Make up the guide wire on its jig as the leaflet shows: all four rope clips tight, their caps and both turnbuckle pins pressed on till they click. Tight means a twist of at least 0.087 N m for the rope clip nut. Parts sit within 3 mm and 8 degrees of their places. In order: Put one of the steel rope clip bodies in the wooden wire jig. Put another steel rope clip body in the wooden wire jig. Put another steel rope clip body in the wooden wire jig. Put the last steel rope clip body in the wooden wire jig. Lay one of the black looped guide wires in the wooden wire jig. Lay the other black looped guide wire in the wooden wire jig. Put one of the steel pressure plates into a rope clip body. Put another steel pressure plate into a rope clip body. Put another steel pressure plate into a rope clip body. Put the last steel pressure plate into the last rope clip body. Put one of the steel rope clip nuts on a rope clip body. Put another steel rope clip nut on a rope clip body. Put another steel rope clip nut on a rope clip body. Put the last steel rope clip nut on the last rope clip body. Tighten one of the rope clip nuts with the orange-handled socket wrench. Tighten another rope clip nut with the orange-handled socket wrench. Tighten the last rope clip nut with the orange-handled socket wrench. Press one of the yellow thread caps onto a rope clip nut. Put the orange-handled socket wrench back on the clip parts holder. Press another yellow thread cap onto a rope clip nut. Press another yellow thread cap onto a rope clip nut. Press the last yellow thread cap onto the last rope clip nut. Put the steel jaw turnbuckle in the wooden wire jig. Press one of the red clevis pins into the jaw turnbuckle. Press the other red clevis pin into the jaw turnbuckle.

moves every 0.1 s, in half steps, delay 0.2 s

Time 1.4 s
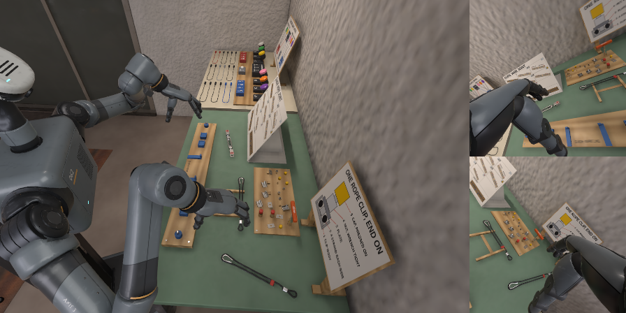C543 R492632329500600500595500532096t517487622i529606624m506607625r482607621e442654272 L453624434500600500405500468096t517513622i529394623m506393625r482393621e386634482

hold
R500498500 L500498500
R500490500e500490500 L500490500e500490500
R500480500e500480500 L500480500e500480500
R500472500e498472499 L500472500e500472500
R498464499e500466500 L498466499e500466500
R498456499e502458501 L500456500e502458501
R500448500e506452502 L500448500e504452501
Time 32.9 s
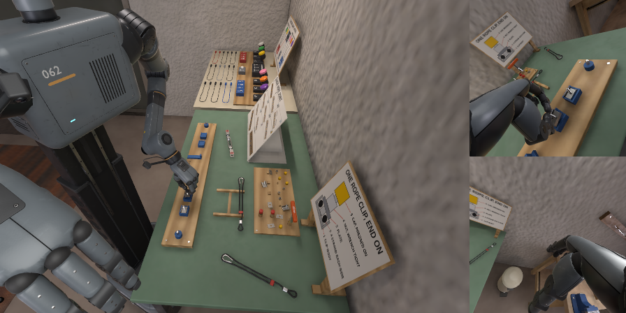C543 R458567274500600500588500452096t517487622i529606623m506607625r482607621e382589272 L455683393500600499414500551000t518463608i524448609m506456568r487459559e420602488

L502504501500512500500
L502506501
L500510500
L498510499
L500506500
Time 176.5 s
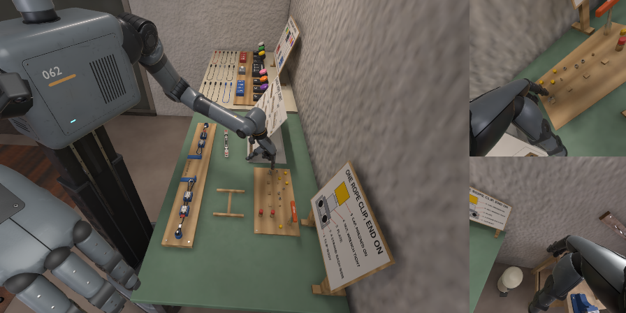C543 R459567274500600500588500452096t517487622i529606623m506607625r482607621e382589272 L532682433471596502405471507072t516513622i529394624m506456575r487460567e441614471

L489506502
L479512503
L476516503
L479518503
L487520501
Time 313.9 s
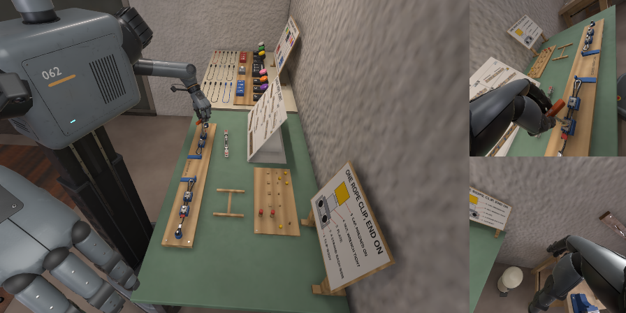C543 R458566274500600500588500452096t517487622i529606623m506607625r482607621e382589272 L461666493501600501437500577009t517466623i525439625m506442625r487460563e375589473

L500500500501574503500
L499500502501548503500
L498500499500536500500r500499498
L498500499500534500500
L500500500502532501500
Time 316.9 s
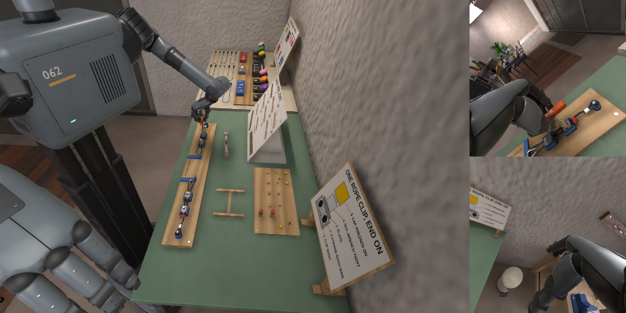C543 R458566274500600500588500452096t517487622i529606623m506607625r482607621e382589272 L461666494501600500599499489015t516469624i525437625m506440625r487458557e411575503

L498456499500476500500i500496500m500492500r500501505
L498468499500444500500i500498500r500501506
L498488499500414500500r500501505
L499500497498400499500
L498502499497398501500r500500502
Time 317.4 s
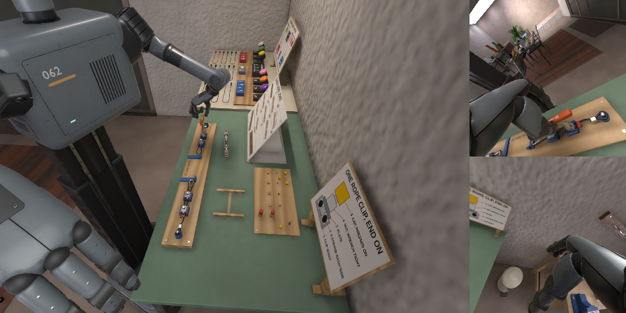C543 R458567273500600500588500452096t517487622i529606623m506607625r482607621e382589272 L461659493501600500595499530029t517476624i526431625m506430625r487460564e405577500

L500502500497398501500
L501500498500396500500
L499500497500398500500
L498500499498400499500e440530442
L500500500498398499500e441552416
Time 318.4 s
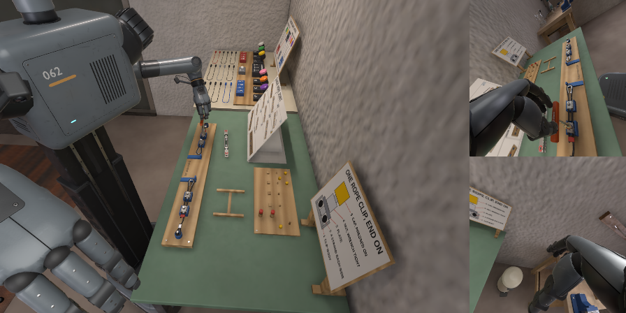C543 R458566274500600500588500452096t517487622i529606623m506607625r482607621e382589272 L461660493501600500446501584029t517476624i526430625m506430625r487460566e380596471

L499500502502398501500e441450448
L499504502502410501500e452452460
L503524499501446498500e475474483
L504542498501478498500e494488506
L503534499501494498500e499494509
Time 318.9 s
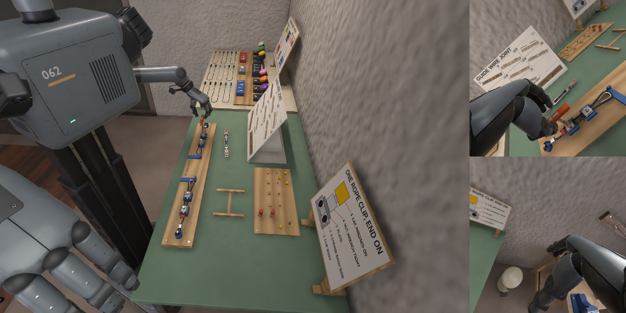C543 R458567273500600500588500452096t517487622i529606623m506607625r482607621e382589272 L461661493500600499400500508029t517476624i526430625m506430625r487460566e365590453

Le499496504
L498502499500500500500
hold
hold
L500500500500502500500t500496500i500503500m500504500
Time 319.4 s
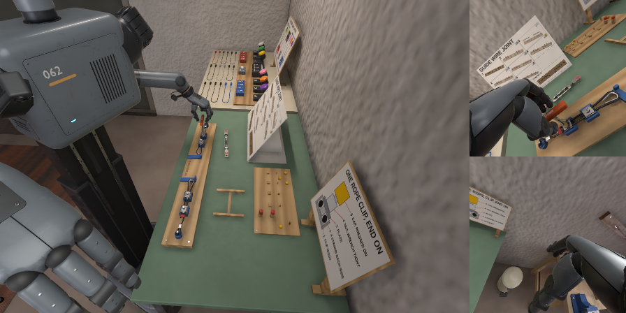C543 R458566274500600500588500452096t517487622i529606623m506607625r482607621e382589272 L462666493501600499400501505029t517476624i526430625m506430625r487460566e365589454

L502502501500504500500t500494500i500505500m500506500
L502500501500506500500
L500500500500510500500t500495500i500505500m500506500
L500500500500518500500t500495500i500505500m500506500e503498517
L500500500500524500500t500495500i500505500m500506500
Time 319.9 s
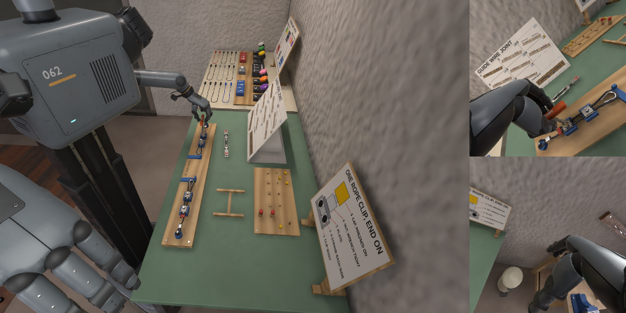C543 R458566274500600500588500452096t517487622i529606623m506607625r482607621e382589272 L462666493501600499400501509019t517471624i525435625m506436625r487460566e365588455

L500498500500530500500t500495500i499505500m500506500e508494532
L499500502500536500500t500500499i500501500
L500502500500540500500t501492497i500504498m500504497
L499506502500542500500t501484494i499507497m500506496r500500497
L500504500500558500500t502478492i499510496m500507495e530496552
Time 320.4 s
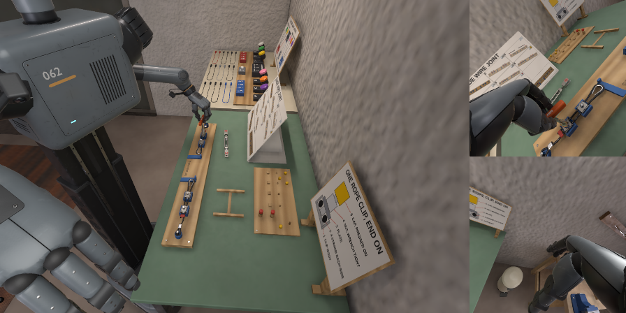C543 R458566274500600500588500452096t517487622i529606623m506607625r482607621e382589272 L461666493501600500408501539011t517468624i525439625m506443625r487460566e368586465

L500502500500574500500r500500497e544522542
L500502500500586500500t502480494r500500497e556548528
L500502500500592500500t502481494m500508497r500500497e561536539
L500502500499596502500r500500497
L500502500501594503500
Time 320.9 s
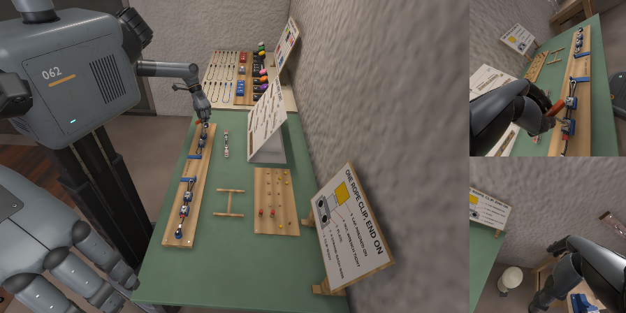C543 R458566274500600500588500452096t517487622i529606623m506607625r482607621e382589272 L461666493502600500454501589009t517466623i525439624m506442624r487460561e380591476

L499502502501574503500m500509496r500499497
L499502502500548500500
L500500500500534500500
L498500499502532501500r500499499
L499502502502532501500
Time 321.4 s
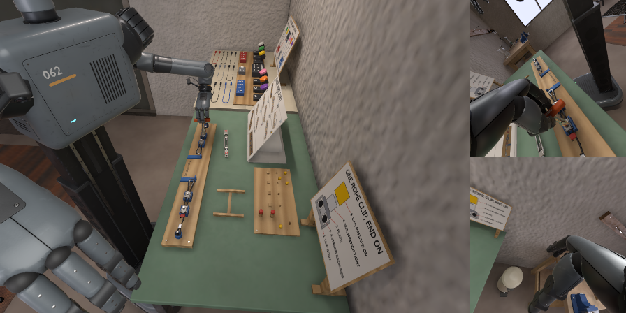C543 R458567274500600500588500452096t517487622i529606623m506607625r482607621e382589272 L461666493501600499513501599009t517466623i525439624m506442625r487459558e391589488

L499502502500534500500
L500500500500534500500
L500502500500532500500
L500502500502532501500
L502500501502532501500
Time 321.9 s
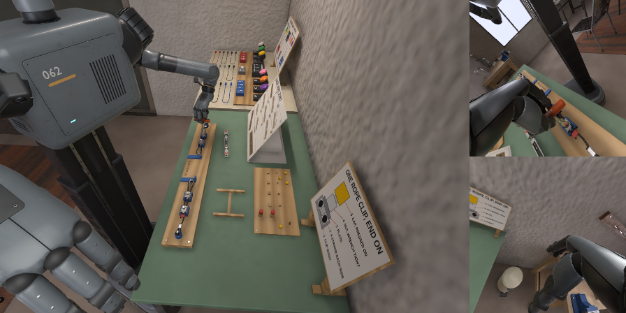C543 R458566274500600500588500452096t517487622i529606623m506607625r482607621e382589272 L461666493501600499540500591009t517466623i525439624m506442624r487458557e395587491

L500500500500534500500
L501502503500538500500
L501502503502560501500
L499500502502584501500
L502500501500598500500
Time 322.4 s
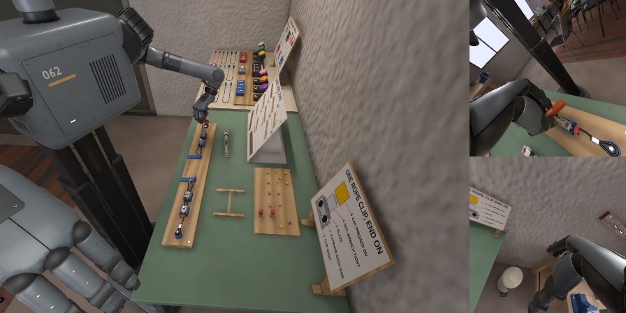C543 R458566274500600500588500452096t517487622i529606623m506607625r482607621e382589272 L461666494501600500574500567009t517466623i525439624m506442624r487458557e402584496

L501500503500600500500
L501500503503600499500
L502500501503592499500
L500500500500558500500
hold
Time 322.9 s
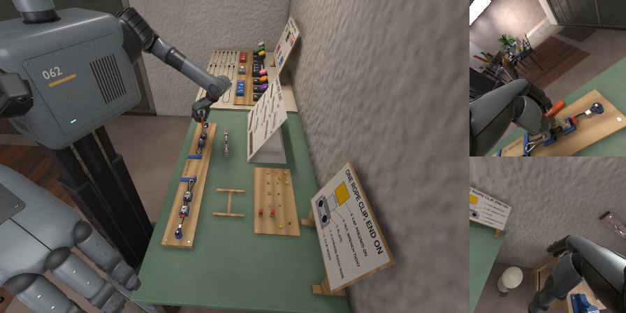C543 R458567273500600500588500452096t517487622i529606623m506607625r482607621e382589272 L461666494501600500599499490009t517466623i525439624m506442624r487458557e410576502

L502500501500502500500
hold
L500500500500498500500t502486495i499508497m500506497r500499499
L500500500500486500500t500495499i500503499m500502499r500500499
L500502500500476500500t500501500i500499500m500499500r500501500
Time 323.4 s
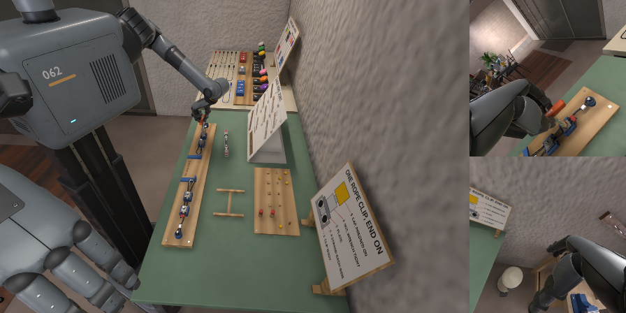C543 R458566274500600500588500452096t517487622i529606623m506607625r482607621e382589272 L461666494501600499596499473009t517466623i525439624m506442624r487458557e413572504

L500502500500478500500t500501500m500499500r500501501
L499500502500486500500t500502500i500498500m500498500
L500500500500490500500t500502500i500497500m500498500e493510496
L500494500500490500500t500505500i501494500m500493500r500500501e489510495
L500472500500486500500t501507500i501493500m500491500r500501505e487498498
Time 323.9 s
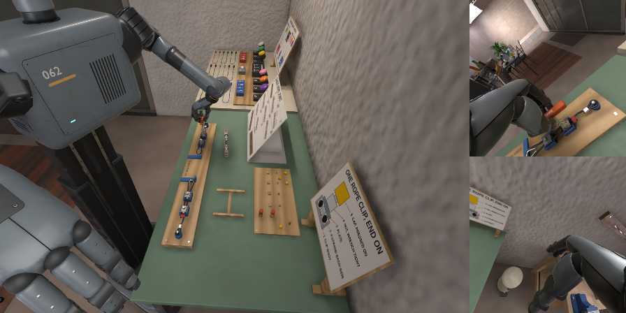C543 R458566274500600500588500452096t517487622i529606623m506607625r482607621e382589272 L461666494501600499599499489014t516469624i525437624m506439625r487458557e411574503

L498454499500476500500r500501505
L498466499500446500500i500498500r500501506
L498488499500416500500r500500505
L501502498499404502500
L500502500497402501500r500500502
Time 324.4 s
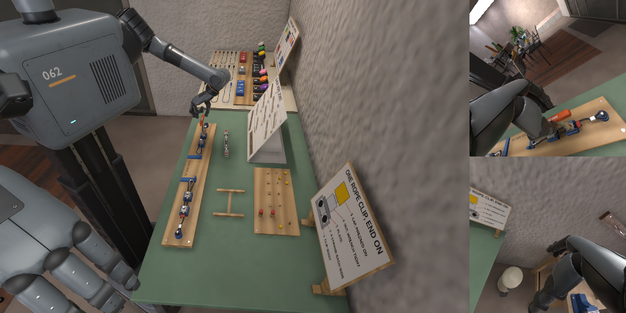C543 R458567273500600500588500452096t517487622i529606623m506607625r482607621e382589272 L461659494501600500598499521029t517476624i526430624m506430625r487460564e407575502

L500500500498402499500
L498500499500402500500
L498500496499402502500
L498500499497402501500
L500500500498402499500e441544426
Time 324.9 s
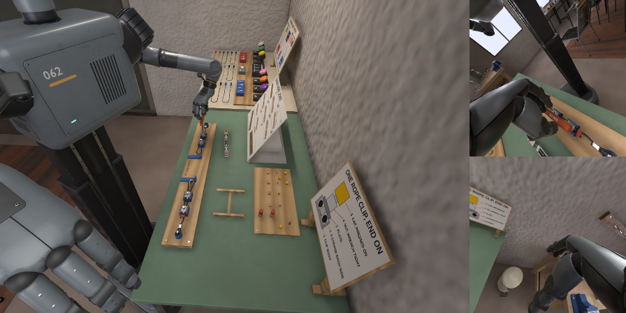C543 R458566274500600500588500452096t517487622i529606623m506607625r482607621e382589272 L461660493500600500534500594029t517476624i526431624m506430625r487460566e393586491

L500502500500400500500e444558404
L499502497500402500500
L498502499500404500500
L500500500500402500500e455520406
L500500500500402500500e455506409
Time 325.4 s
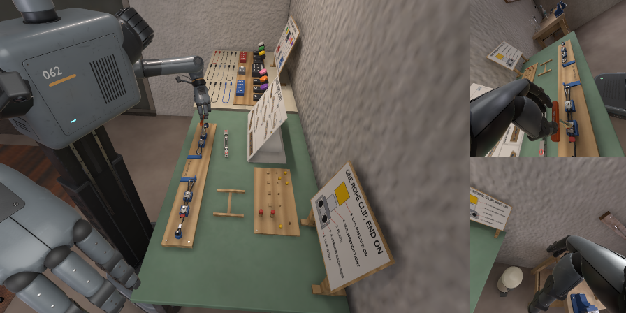C543 R458566274500600500588500452096t517487622i529606623m506607625r482607621e382589272 L461660493501600499445501584029t517476624i526431624m506430625r487460566e378596469

L502502501502402501500e444470436
L502504501502408501500e445448463
L500522500501438498500e465456488
L499542497501472498500e486476507
L499534497503492499500e498490511
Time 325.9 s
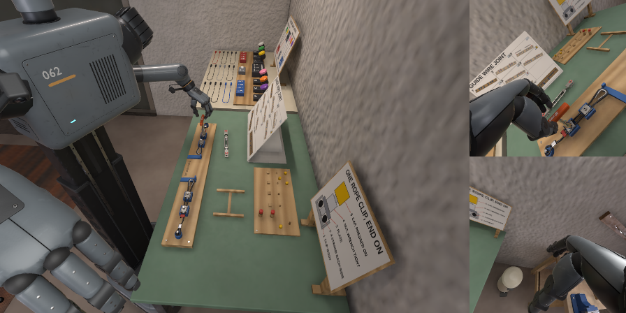C543 R458566273500600500588500452096t517487622i529606623m506607625r482607621e382589272 L462662494500600499401501517029t517476624i526431624m506430625r487460566e366590455

hold
hold
hold
L498500499
hold
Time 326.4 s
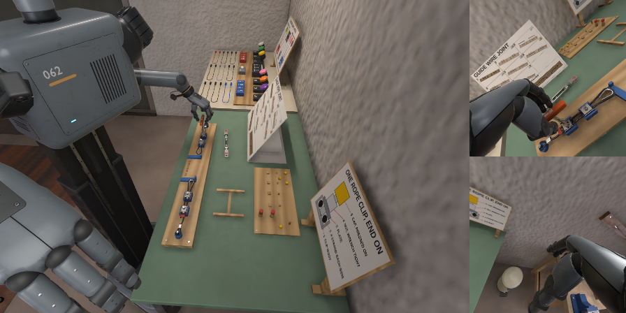C543 R458566274500600500588500452096t517487622i529606623m506607625r482607621e382589272 L462666493501600500401501513029t517476624i526431624m506430625r487460566e366589456

Lt500495500i500504500m500505500
L502500501
L502500501500504500500t500495500i500504500m500505500
L500500500500508500500t500496500i500504500m500505500
L498500499500514500500t500496500i500504500m500505500
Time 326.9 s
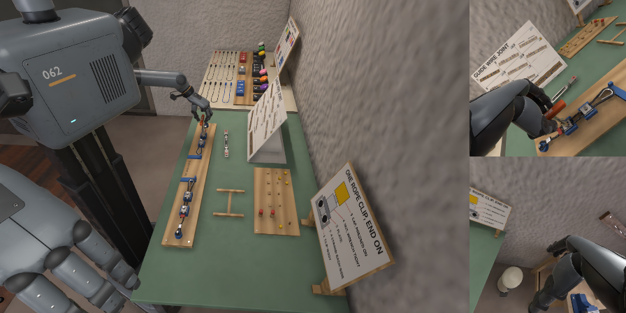C543 R458566274500600500588500452096t517487622i529606623m506607625r482607621e382589272 L462666493501600500401501514020t517471624i525434624m506435625r487460566e366588457

L500500500500520500500t499496500i500504500m500505500
L501500503500528500500t499496500i500504500m500505500e509494533
L500500500500536500500i500500501m500505500
L501502498499538502500t500499500i500501500m500501500
L499504502499540502500t501491497i500504498m500503498r500500499
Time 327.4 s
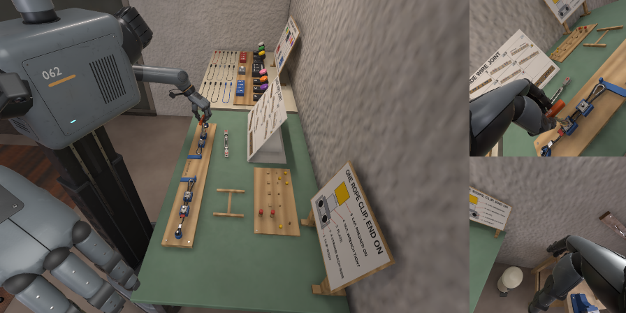C543 R458567274500600500588500452096t517487622i529606623m506607625r482607621e382589272 L462666493501600500407501536012t517468624i525438625m506442625r487460566e368586464

L500506500500552500500t502484495i499509497m500506497r500500497e529500546
L500504500500574500500t502479492i499511496m500508495e544528535
L500502500499592502500t502481493m500508496r500500497e560550529
L500502500499602502500r500500497
L500502500499608502500m500509496
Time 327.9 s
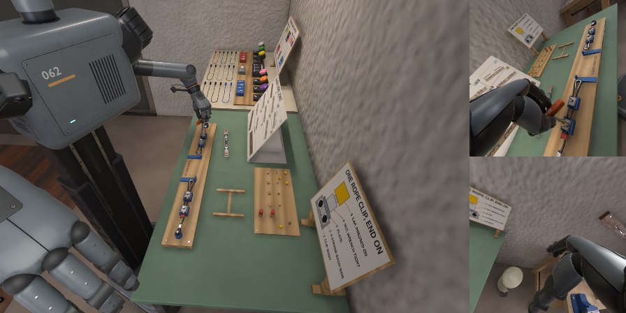C543 R458566273500600500588500452096t517487622i529606623m506607625r482607621e382589272 L461667493501600501443500582009t517466623i525438625m506442624r487460563e377590474

L499502502499610502500r500500497
L499500502501594503500
L500500500502566501500r500499497
L499500502502544501500
L499500502500536500500
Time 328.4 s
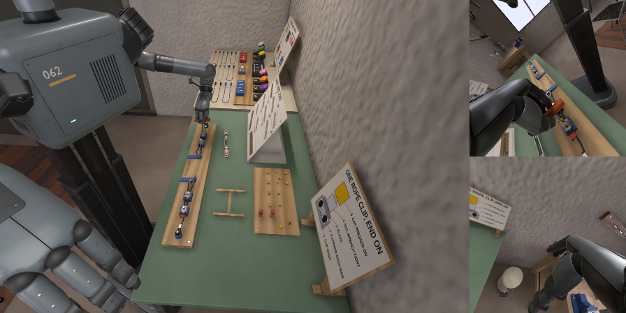C543 R459566274500600500588500452096t517487622i529606623m506607625r482607621e382589272 L461667493501600500522500598009t517466623i525438624m506442624r487460560e391588488

L500500500500536500500r500499498
L500500500502536501500
L500500500502536501500
L500500500500536500500
L500500500500536500500
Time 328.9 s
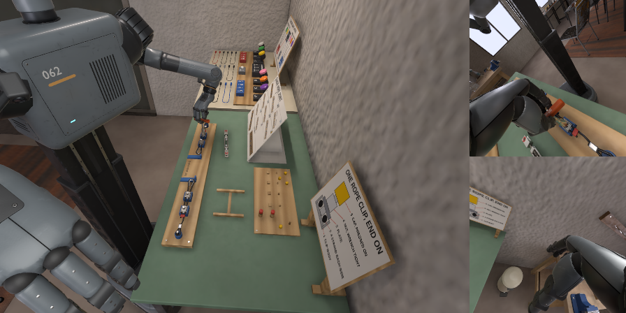C543 R458566274500600500588500452096t517487622i529606623m506607625r482607621e382589272 L461667493501600500557499582009t517466623i525438624m506442624r487458556e399585494

L499500502500536500500
L499500502500536500500
L500500500502536501500
L502500501502554501500
L501500503500582500500
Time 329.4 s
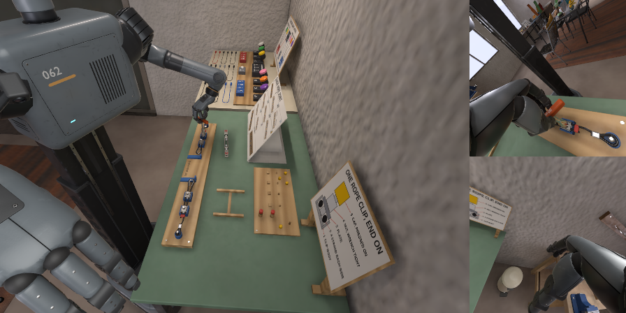C543 R458566274500600500588500452096t517487622i529606623m506607625r482607621e382589272 L461667493501600500581499558009t517466623i525438624m506442624r486458556e404583497

L501500503500602500500
L502500501502610501500e534456525
L502500501502586501500
L500500500500540500500
hold
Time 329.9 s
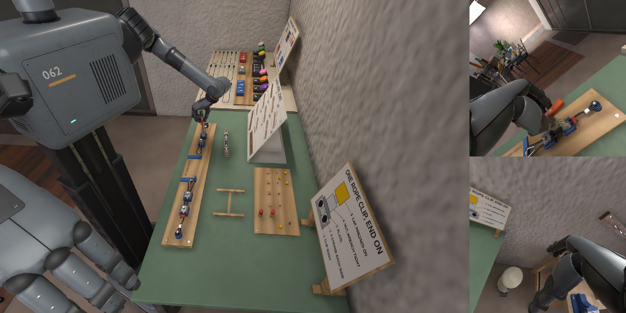C543 R458567273500600500588500452096t517487622i529606623m506607625r482607621e382589272 L461667494500600500597500477009t517466623i525438624m506442624r486458556e412573504

L499500502500500500500
hold
L500500500500492500500t501491497i500506498m500504498
L500500500501480498500t501500500i500501500m500501500
L500500500501476498500t500501500i500499500m500499500
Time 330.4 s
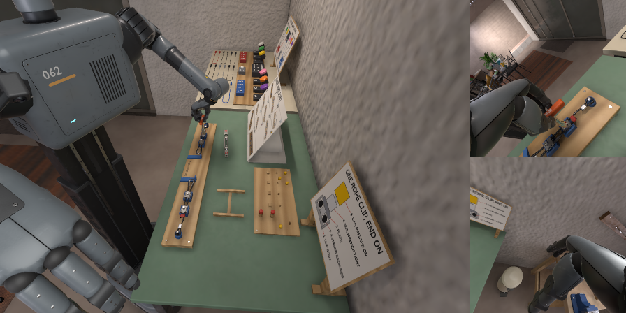C543 R458566274500600500588500452096t517487622i529606623m506607625r482607621e382589272 L461667494500600499597500475009t517466623i525439624m506442624r486458556e412572504

L500500500500482500500t500501500i500498500m500498500
L500500500500488500500t500501500i500497500m500497500
L500500500500490500500t500502500i500497500m500497500
L500484500500488500500t500508500i501493500m500491500r500501504
L500460500500484500500t500507500i500495500r500501505
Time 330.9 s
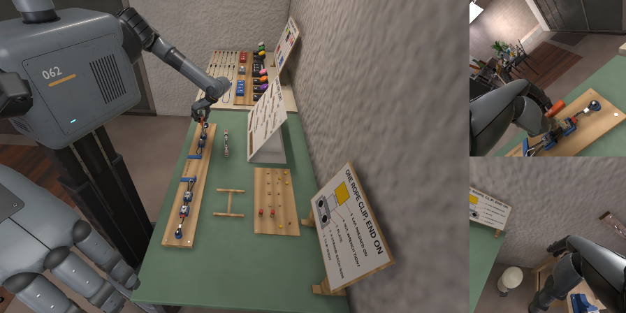C543 R458566274500600500588500452096t517487622i529606623m506607625r482607621e382589272 L461667494501600500600499491015t517469624i525435625m506439624r486458556e411575503

L498456499500462500500r500500506
L498478499499430502500r500501506
L498496499497408501500r500501505
L500502500498400499500
L500500500500400500500
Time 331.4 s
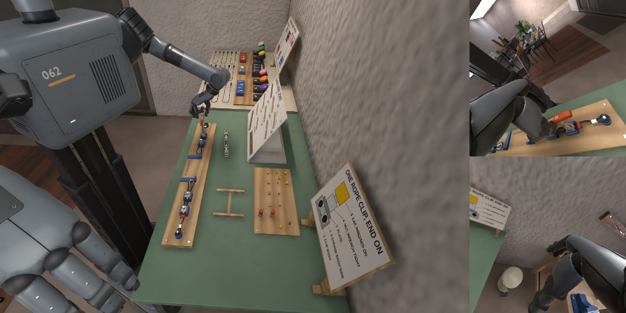C543 R458567273500600500588500452096t517487622i529606623m506607625r482607621e382589272 L461660494501600500592499539028t517476624i526431625m506431624r487460565e404578500

L499500497500400500500r500500501
L499500497498402499500
L498500499498400499500
L500500500500400500500e442546429
L500500500500400500500e445560410
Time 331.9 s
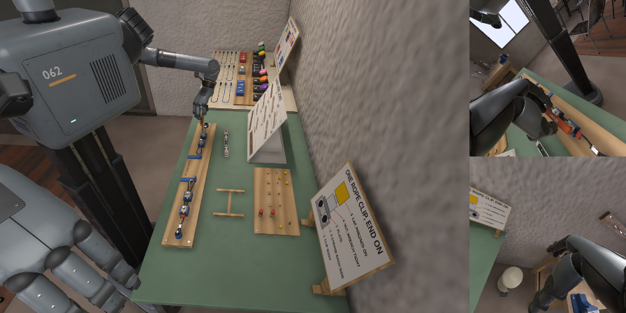C543 R458566274500600500588500452096t517487622i529606623m506607625r482607621e382589272 L461660493501600500532500595029t517476624i526431625m506431624r487460567e394585492

L499502497498402499500e447550406
L498502499500400500500
L500500500500402500500
L500500500500402500500
L500502500500400500500e446476430
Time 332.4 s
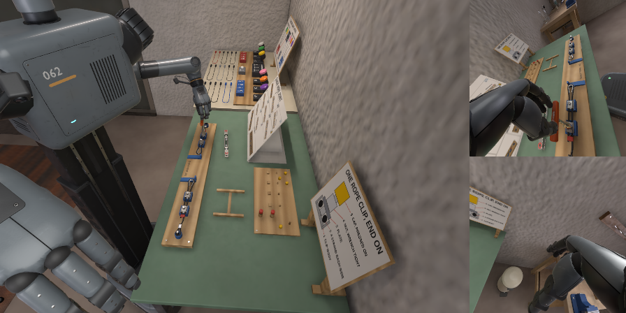C543 R458566274500600500588500452096t517487622i529606623m506607625r482607621e382589272 L461660493500600500442500582029t517476624i526431625m506431624r487460567e379596470

L502502501502400501500e440444457
L499512502503420499500e454448476
L501534498502456497500e480472494
L502540497501484498500e496490507
L501524498
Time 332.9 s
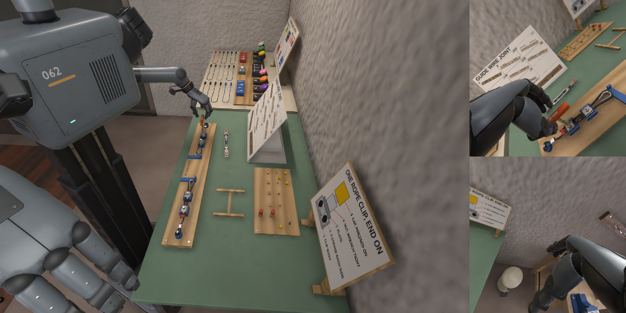C543 R458567273500600500588500452096t517487622i529606623m506607625r482607621e382589272 L461662494500600500401500512029t517476624i526431625m506431624r487460567e366590455

hold
hold
hold
hold
Lt500497500i500503500m500502500
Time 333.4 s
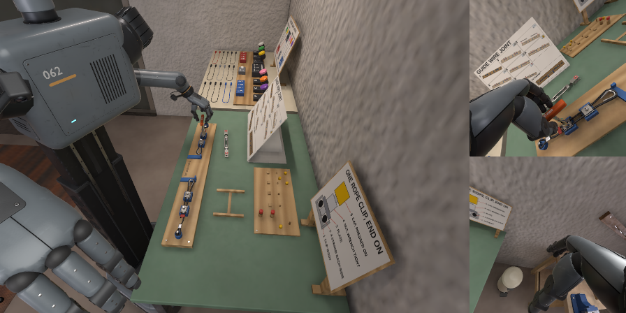C543 R458566274500600500588500452096t517487622i529606623m506607625r482607621e382589272 L462666493500600500400500509029t517476624i526431625m506431624r487460567e365588455

L502500501500502500500t500495500i500505500m500504500
L502500501500506500500t500495500m500504500
L500500500500512500500t500496500i500505500m500504500e502498511
L500500500500518500500t500496500i500505500m500504500
L500500500500524500500t500496500i500505500m500504500e506496523
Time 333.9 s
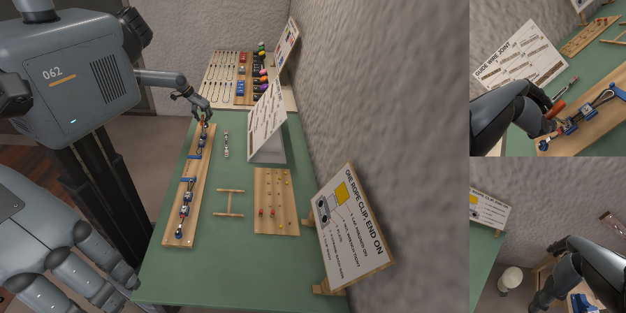C543 R458566274500600500588500452096t517487622i529606623m506607625r482607621e382589272 L462666493500600500401500512020t517471624i525435625m506435624r487460567e366588456

L499500502500532500500t500496500i500505500m500505500
L500500500500536500500t500501500i500501500m500505500
L499502502500538500500m500505500e516492540
L499506502500544500500i500500499m500505500
L500506500499562502500m500505500e535500555
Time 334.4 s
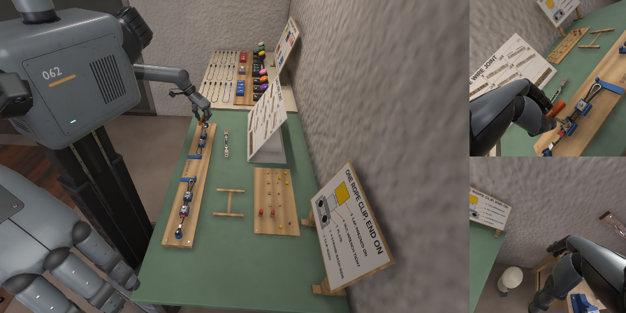C543 R458566274500600500588500452096t517487622i529606623m506607625r482607621e382589272 L461666493501600500409500542013t517470624i525439625m506442624r487460567e368586466

L500502500499582502500t500499500m500505500e549530542
L500500500500594500500t500492498i500504499m500501499e561548531
L500500500500594500500t501481494i499509497m500505496r500500497
L500500500499582502500t502471489i499514495m500510493
L500500500499568502500t503471489i499515495m500513493r500500497
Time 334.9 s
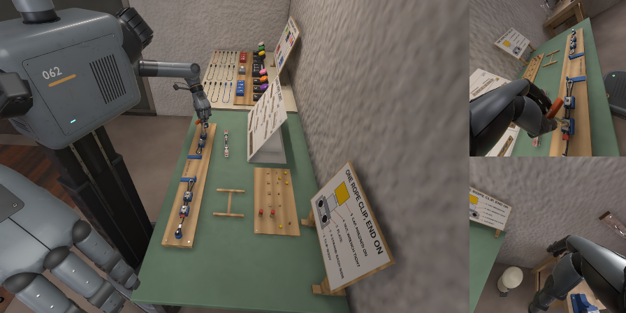C543 R458566274500600500588500452096t517487622i529606623m506607625r482607621e382589272 L461667493501600500453500588012t517470624i525439625m506445625r487460567e378591475

L499498502501554503500t503473489r500500497
L499498502502542501500r500500497
L500498500500530500500r500500497
L500500500500518500500i499515494r500500497
L500500500502514501500
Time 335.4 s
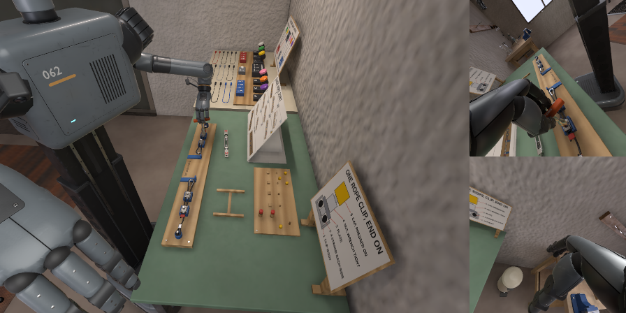C543 R458566274500600500588500452096t517487622i529606623m506607625r482607621e382589272 L461667493501600500507500600009t517467623i525439625m506445624r487460561e390589487

L499498502502514501500r500499497
L499498502500514500500
L500500500500512500500
L500500500500512500500r500499499
L500500500500514500500
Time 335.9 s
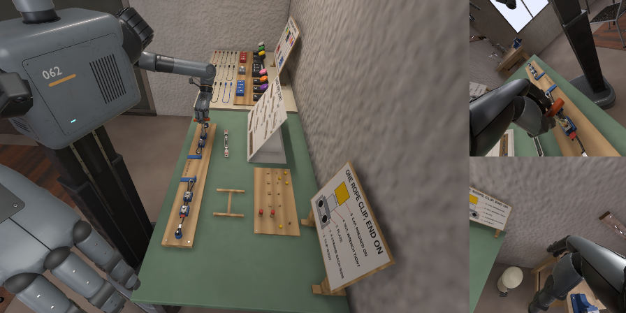C543 R458566274500600500588500452096t517487622i529606623m506607625r482607621e382589272 L461667493501600500519500598009t516467623i525439624m506445624r487459557e392588489

L500498500500514500500
L500498500500514500500
L500498500500514500500
L500500500500514500500
L500500500502524501500
